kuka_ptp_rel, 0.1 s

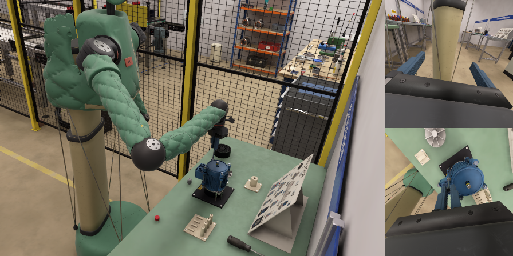R joints 58 47 -75 119 -114 92 -162, 629 -154 250, 0 0 -100, 78 -63 0, 9. L joints -53 50 -14 99 122 -89 29, -27 354 -4, -38 -92 4, -92 37 -11, 110. Torso joints 910. Base. Camera 656 -1449 1036, -10 88 -47, 99 15 7

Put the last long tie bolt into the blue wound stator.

R: PTP_REL {A1 -0.59, A2 -0.03, A3 -0.46, A4 -0.48, A5 -0.77, A6 -0.77, A7 -0.23}
R: GRIP(0.0)
